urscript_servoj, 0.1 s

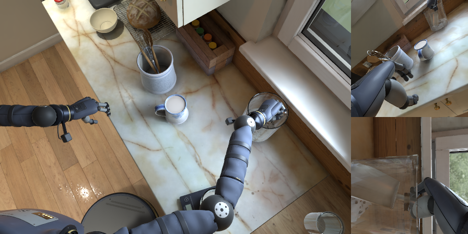R joints 60 58 -68 53 14 -38 26, 652 -697 162, 5 -74 -67, 98 -10 19, 0, tips 15 41 123, 25 51 125, 7 47 123, -10 43 56, -22 42 51. L joints 73 36 -87 116 -138 52 -131, 500 -9 184, 11 -15 -98, -73 66 -18, 42, tips 15 -18 124, 24 -75 125, 6 -75 125, -10 -41 66, -21 -39 60. Torso joints 854. Camera 218 -422 1102, 35 12 -93, 21 -98 -5
servoj([1.0448, 1.0091, -1.1893, 0.9168, 0.2423, -0.6705, 0.4620]) # right
rq_move(255) # right
set_thumb([0.015, 0.041, 0.123]) # right
set_index([0.025, 0.051, 0.125]) # right
set_middle([0.007, 0.047, 0.123]) # right
set_ring([-0.010, 0.043, 0.056]) # right
set_little([-0.022, 0.042, 0.051]) # right
servoj([1.2752, 0.6295, -1.5228, 2.0190, -2.4017, 0.9054, -2.2850]) # left
rq_move(142) # left
set_thumb([0.015, -0.018, 0.124]) # left
set_index([0.024, -0.075, 0.125]) # left
set_middle([0.006, -0.075, 0.125]) # left
set_ring([-0.010, -0.041, 0.066]) # left
set_little([-0.021, -0.039, 0.060]) # left
set_torso([0.854])

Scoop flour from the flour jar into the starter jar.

servoj([1.0590, 1.0226, -1.1762, 0.9237, 0.3077, -0.6758, 0.4314]) # right
set_thumb([0.016, 0.065, 0.111]) # right
set_index([0.021, 0.039, 0.121]) # right
set_middle([0.005, 0.039, 0.118]) # right
set_ring([-0.011, 0.043, 0.056]) # right
set_little([-0.021, 0.041, 0.051]) # right
servoj([1.2749, 0.6308, -1.5229, 2.0194, -2.4021, 0.9042, -2.2854]) # left
rq_move(143) # left
set_thumb([0.015, -0.017, 0.124]) # left
set_ring([-0.010, -0.041, 0.065]) # left
